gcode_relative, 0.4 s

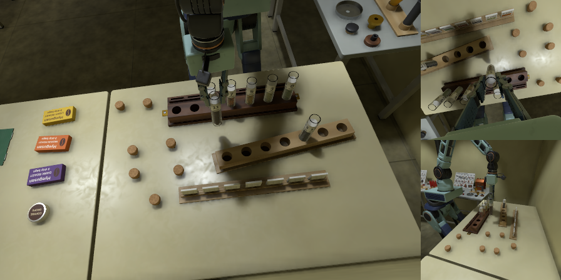R 488 -71 212, 1 1 -100, 6 -100 -1, 29. Base. Camera 868 -79 728, -44 -3 -90, 10 99 -8

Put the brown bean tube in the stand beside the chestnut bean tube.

G91 G1 X-64.6 Y-53.6 Z2.1 A0.1 B0.0 C-2.4 S0.2
